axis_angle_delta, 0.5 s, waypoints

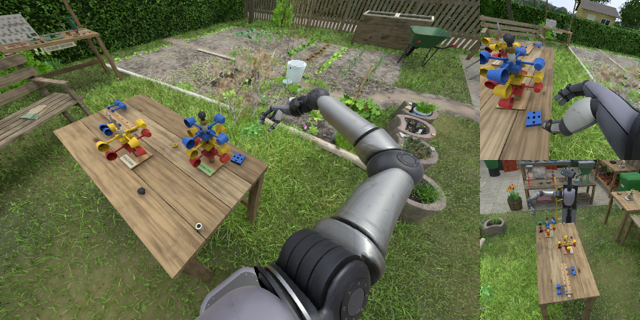R 496 -420 240, 6 60 -80, 100 -9 1, 39, tips 12 13 105, 20 65 105, 5 65 105, -8 34 55. Base. Head -33 50. Camera 115 -47 645, 54 -35 -77, -54 -84 0

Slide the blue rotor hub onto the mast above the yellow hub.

position: 0.0 0.1 0.1; rotation: -0.93 0.35 -0.12 0.5; gripper: 3.9; thumb: 0.0 0.0 0.0; index: 0.0 0.0 0.0; middle: 0.0 0.1 0.0; ring: 0.0 0.0 0.0
base: 1.5 -7.0 8.7
head: 0.1 0.0
